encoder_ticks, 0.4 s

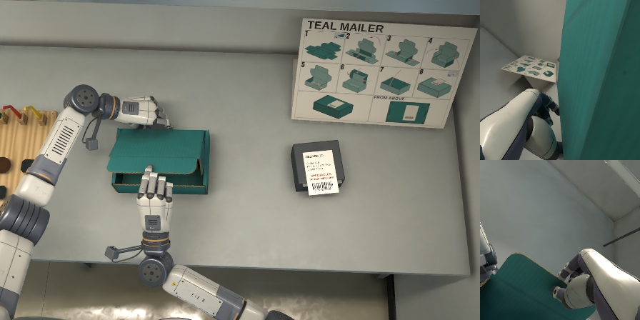R joints 12 16 -62 107 -100 -63 96, 498 0 1024, 99 1 -14, 14 0 99, 0, tips 16 40 124, 18 53 125, 7 44 72, -10 40 64, -21 40 57. L joints 56 8 -40 38 93 -69 -88, 671 19 877, 9 -34 -94, -1 94 -34, 32, tips 15 -14 125, 15 -79 126, 7 -43 74, -10 -40 66, -22 -39 59. Torso joints 744. Base. Camera 104 -216 2201, 34 1 -94, 4 -100 0
2185,2234,1339,3268,906,1327,3140,0,16,40,124,18,53,125,7,44,72,-10,40,64,-21,40,57,2682,2143,1593,2483,3106,1259,1052,32,15,-14,125,15,-79,126,7,-43,74,-10,-40,66,-22,-39,59,744,0,0,2048

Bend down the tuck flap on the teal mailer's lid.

2219,2231,1329,3212,844,1299,3212,0,19,69,109,22,27,111,7,44,67,-10,40,59,-20,41,55,2681,2144,1593,2485,3106,1259,1053,32,15,-14,125,15,-79,126,7,-43,74,-10,-40,66,-21,-40,58,744,0,0,2048
